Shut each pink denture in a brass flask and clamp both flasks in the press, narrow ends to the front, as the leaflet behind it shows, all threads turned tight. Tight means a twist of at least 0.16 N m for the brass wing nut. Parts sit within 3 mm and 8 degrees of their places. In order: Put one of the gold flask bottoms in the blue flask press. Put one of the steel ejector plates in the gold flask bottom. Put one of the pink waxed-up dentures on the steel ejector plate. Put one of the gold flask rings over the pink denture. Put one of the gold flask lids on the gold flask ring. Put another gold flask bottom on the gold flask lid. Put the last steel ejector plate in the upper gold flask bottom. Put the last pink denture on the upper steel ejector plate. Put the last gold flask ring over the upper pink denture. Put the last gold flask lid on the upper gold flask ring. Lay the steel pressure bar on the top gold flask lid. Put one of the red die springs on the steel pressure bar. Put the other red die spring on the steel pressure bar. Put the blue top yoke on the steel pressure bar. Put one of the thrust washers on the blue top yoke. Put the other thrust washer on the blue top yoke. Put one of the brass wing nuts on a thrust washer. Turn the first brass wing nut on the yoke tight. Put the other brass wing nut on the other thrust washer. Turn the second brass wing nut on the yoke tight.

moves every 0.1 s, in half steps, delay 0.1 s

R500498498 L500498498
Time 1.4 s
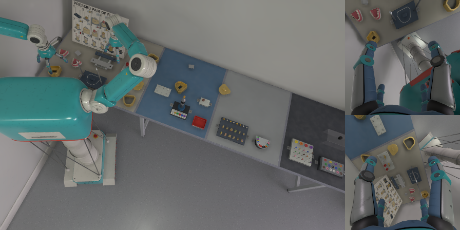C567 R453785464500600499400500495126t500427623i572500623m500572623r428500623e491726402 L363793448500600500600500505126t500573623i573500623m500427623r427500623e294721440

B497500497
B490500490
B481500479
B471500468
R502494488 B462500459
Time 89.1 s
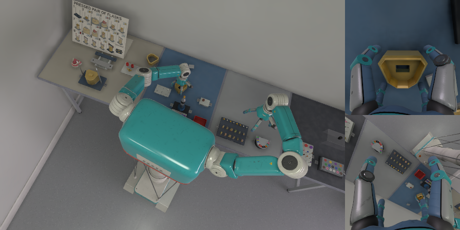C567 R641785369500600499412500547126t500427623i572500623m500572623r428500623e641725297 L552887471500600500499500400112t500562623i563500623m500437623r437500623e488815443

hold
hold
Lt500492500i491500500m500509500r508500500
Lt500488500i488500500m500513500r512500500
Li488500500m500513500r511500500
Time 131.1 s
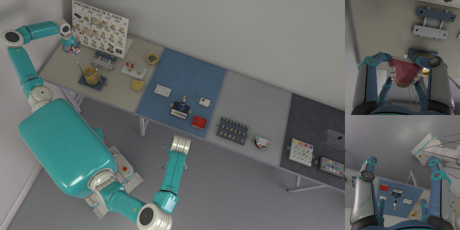C567 R532785315500600499432500574126t500427623i572500623m500572623r428500623e508725248 L371835499500600500583500556059t500536622i540500623m500464623r460500623e327759448

L581464419498494500500
L577502425498496500500e520498512
L565546437e530508520
L546574454498498500500
L524590474
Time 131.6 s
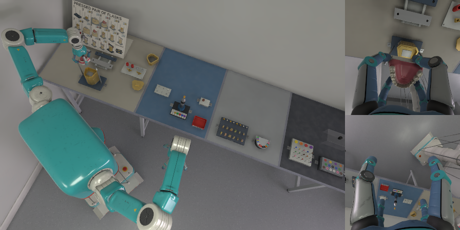C567 R532785315500600499432500574126t500427623i572500623m500572623r428500623e508725247 L390835480500600500581500559059t500536622i540500623m500464623r460500623e330757449

L508584488
L502562494
L500536498
hold
L498500500
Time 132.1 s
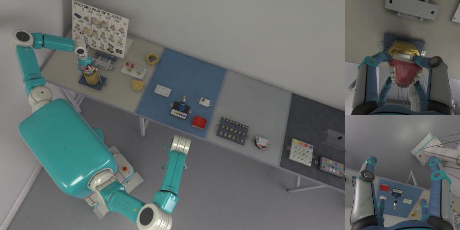C567 R532785315500600499432500574126t500427623i572500623m500572623r428500623e508725247 L393853478499600499580501560059t500536622i540500623m500464623r460500623e335764453

hold
hold
L498512500502498500500
L498526500t500491498i480499495m499516496r521499495
L498528500500496500500i480499496m499516496r521499495
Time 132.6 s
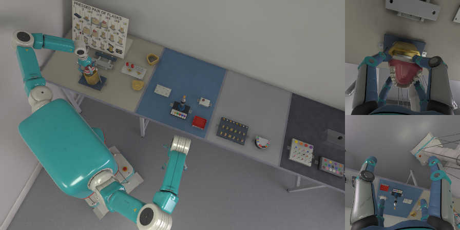C567 R532785315500600499432500574126t500427623i572500623m500572623r428500623e508725247 L392855478499600500580500560059t500536622i540500623m500464623r460500623e336764454

L498524498i480499496m499516496r521499495
L498518498i480499495m499516495r521499494
L498514500i480499495m499516496r521499495
L498510500i480499495m499516496r521499495
L500506498i480499495m499516496r521499495
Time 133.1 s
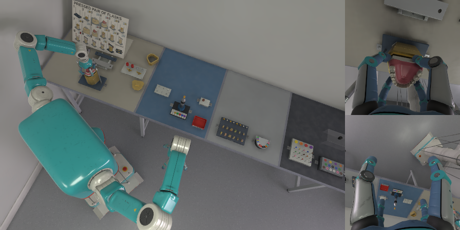C567 R532785315500600499432500574126t500427623i572500623m500572623r428500623e508725247 L392861478499600500579501561059t500536622i540500623m500464623r460500623e337767455

L500502498i480499495m499516496r521499495
Li480498495m499516496r520498495
L500502498i480498495m498516496r520498495
Li480498495m498516496r520498495
Li480498495m498516496r520498495
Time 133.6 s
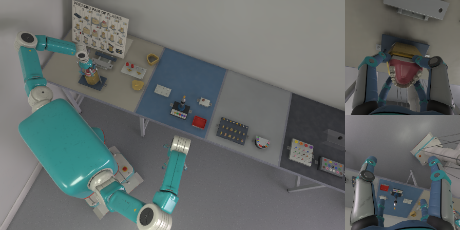C567 R532785315500600499432500574126t500427623i572500623m500572623r428500623e508725247 L392862478500600500579500561059t500536622i540500623m500464623r460500623e338768455

Li480498495m498516496r520498496
L500498500i480498495m498516496r520498496
Li480498495m498516496r520498496
Li480498495m498516496r520498495
Li480498495m498516496r520498495
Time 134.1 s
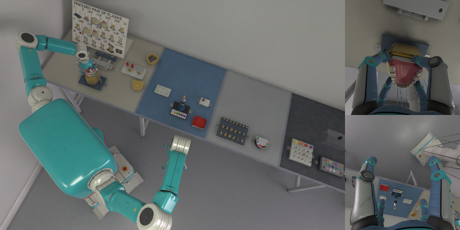C567 R532785315500600499432500574126t500427623i572500623m500572623r428500623e508725247 L392862478500600499579501561059t500536622i540500623m500464623r460500623e338768455

Li480498495m498516496r520498495
Li480498495m498516496r520498495
Li480498495m498516496r520498495
Li480498495m498516496r520498495
Li481498496m498515496r519498496
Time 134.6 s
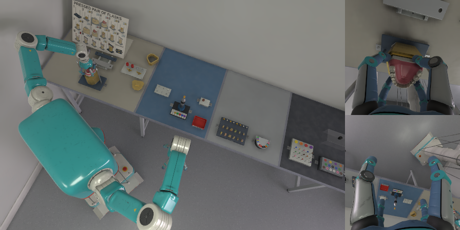C567 R532785315500600499432500574126t500427623i572500623m500572623r428500623e508725247 L392862478500600500579501561059t500536622i540500623m500464623r460500623e338768455

Lt500496499i491499498m499507498r509499498
Lt500501500i500500501m500500501r500500501
Lt500502500i502500500m500499500r499500500
Lt500503500i503500500m500498500r498500500
Lt500503500i503500500m500497500r497500500
Lt500509500i508500500m500490500r492500500
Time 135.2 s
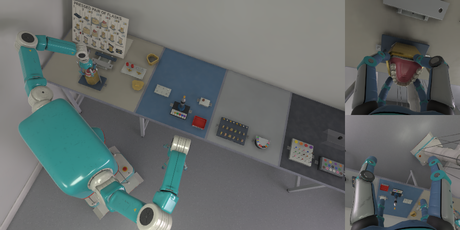C567 R532785315500600499432500574126t500427623i572500623m500572623r428500623e508725247 L392862478499600500579501561064t500539623i543500623m500461623r457500623e338768455

Lt500510500m500489500
Lr495500500
hold
hold
L498494498
L498492498t500501501
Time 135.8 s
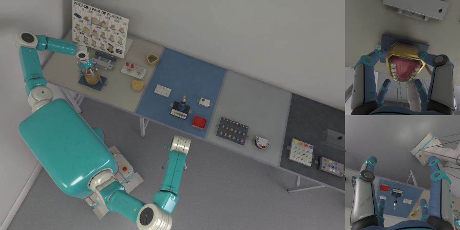C567 R532785315500600499432500574126t500427623i572500623m500572623r428500623e508725247 L392862478499600500579501561085t500549623i550500624m500451623r450500623e338768455

L498484498
L498472498
L500464500
L500462500
L500466500
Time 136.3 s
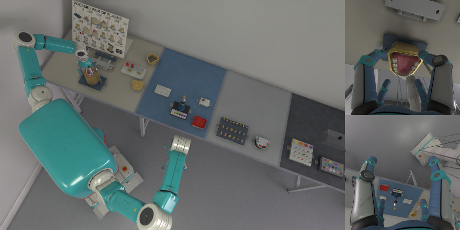C567 R532785315500600499432500574126t500427623i572500623m500572623r428500623e508725247 L392857478499600500579501561086t500550624i550500624m500450623r450500623e336766454

L498476500
L498486500
hold
hold
hold
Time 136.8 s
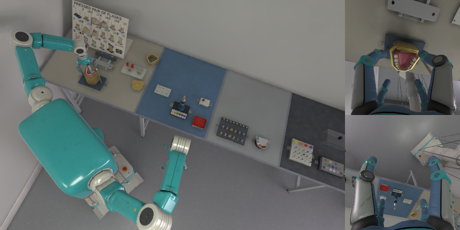C567 R532785315500600499432500574126t500427623i572500623m500572623r428500623e508725247 L392852478499600500579501561086t500550624i550500624m500450623r450500623e335764453

hold
hold
L500500498
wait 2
L498494500
L498472500
L500446500
